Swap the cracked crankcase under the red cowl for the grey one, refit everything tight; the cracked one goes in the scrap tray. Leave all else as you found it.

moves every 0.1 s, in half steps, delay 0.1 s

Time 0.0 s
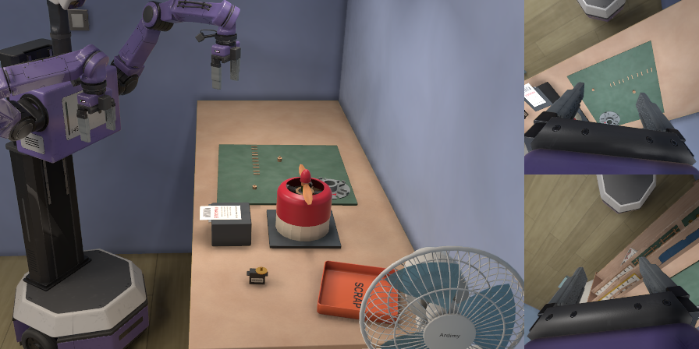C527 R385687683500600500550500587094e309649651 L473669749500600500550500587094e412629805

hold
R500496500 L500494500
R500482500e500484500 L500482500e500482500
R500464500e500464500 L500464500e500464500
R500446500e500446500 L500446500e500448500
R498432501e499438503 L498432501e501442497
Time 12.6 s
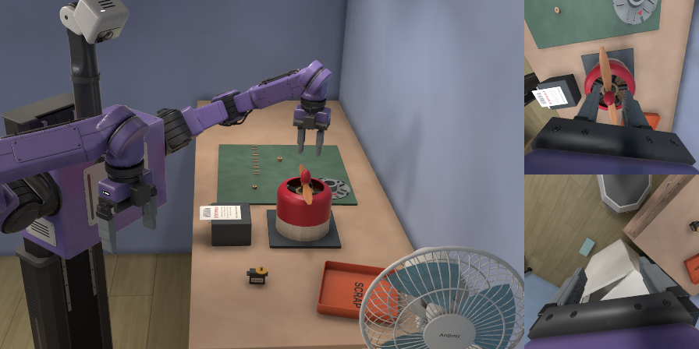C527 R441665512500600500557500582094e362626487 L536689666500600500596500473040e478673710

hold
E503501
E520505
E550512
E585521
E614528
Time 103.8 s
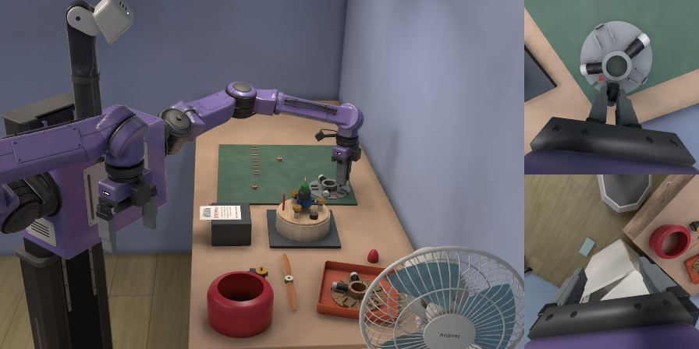C527 R441665512500600500557500582094e362626487 L568735709500600500554500584019e486666705

L500530500
L500524500
L500516500
L500510500
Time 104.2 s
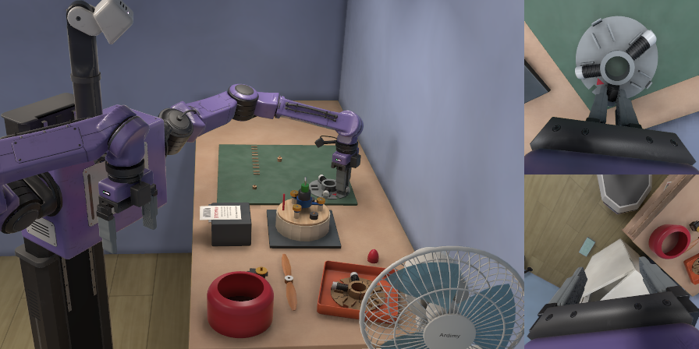C527 R441665512500600500557500582094e362626487 L569740709500600500554500584019e487667704

hold
hold
hold
L500500500500500500514
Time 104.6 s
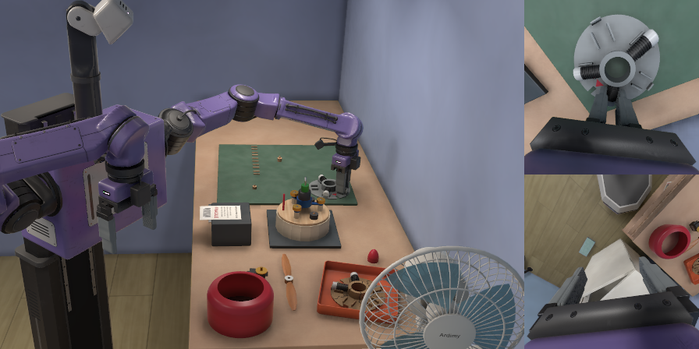C527 R441665512500600500557500582094e362626487 L569741709500600500554500584019e487668704

hold
hold
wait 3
L500482500
L498466500500506500500
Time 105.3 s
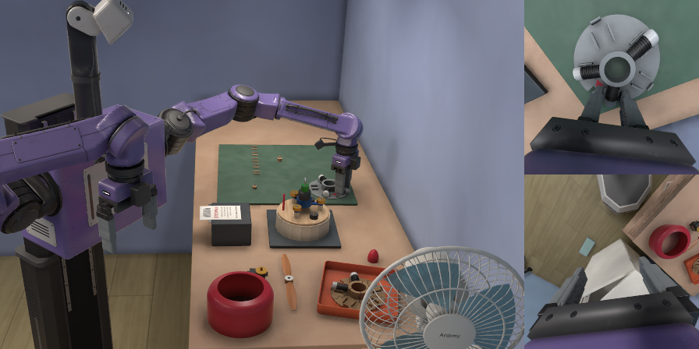C527 R441665512500600500557500582094e362626487 L569741709500600500554500584033e487668704

L489452506500528500500
L478452512500552500500
L466462522500572500500
L456476529500578500530
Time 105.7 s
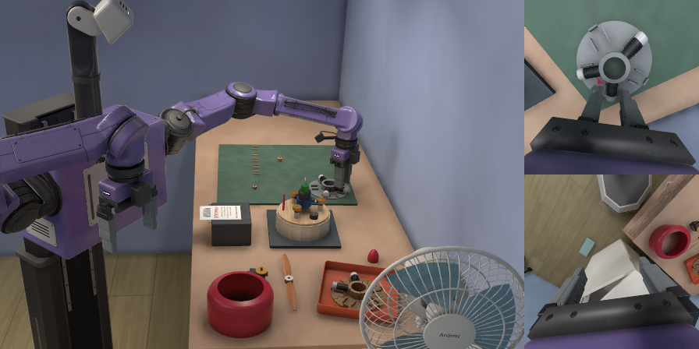C527 R441665512500600500557500582094e362626487 L567734710500600500567500574033e483664707

L454488529498574500500
L459496525498564500500
L473500518500544500500
L484502509
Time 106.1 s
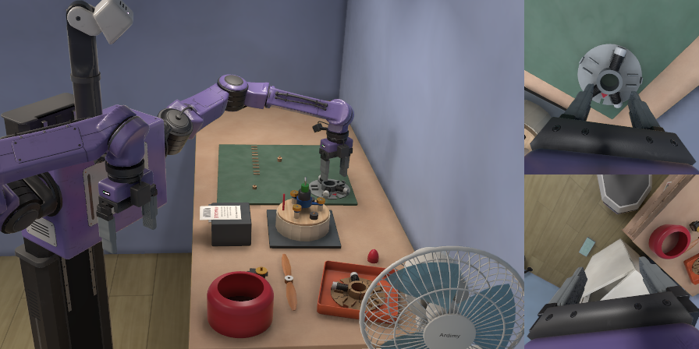C527 R441665512500600500557500582094e362626487 L560732715500600500591500542063e477661710

hold
hold
hold
hold
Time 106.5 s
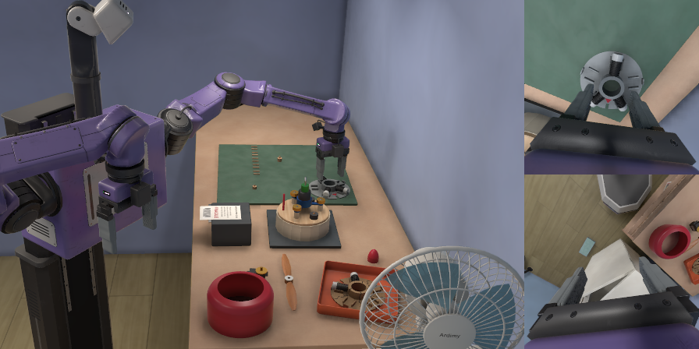C527 R441665512500600500557500582094e362626487 L559732716500600500593500536063e477661711

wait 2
L500518500
L500536500
L500548500
L500548500
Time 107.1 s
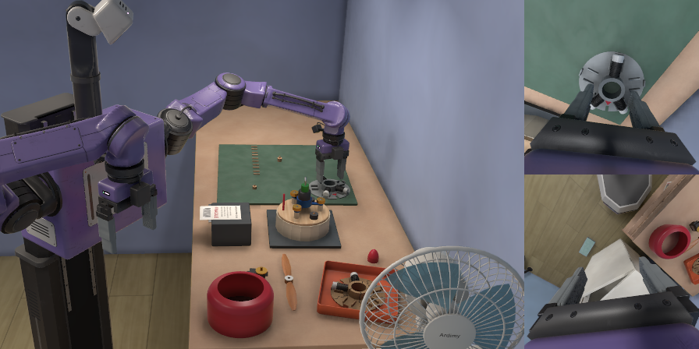C527 R441665512500600500557500582094e362626487 L559737716500600500593500536063e477661710

L500534500
L500520500
hold
hold
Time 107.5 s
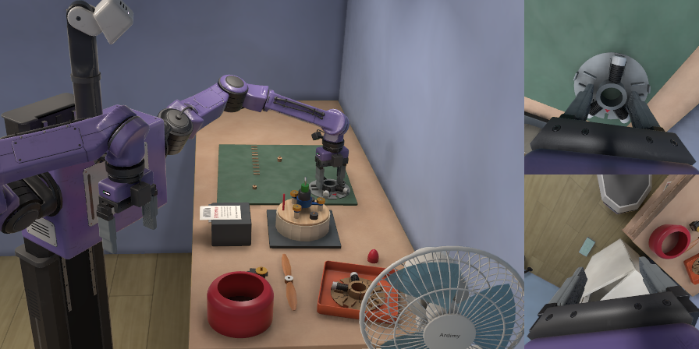C527 R441665512500600500557500582094e362626487 L559741716500600500593500536063e478662710

hold
L500500500500502500481
hold
hold
hold
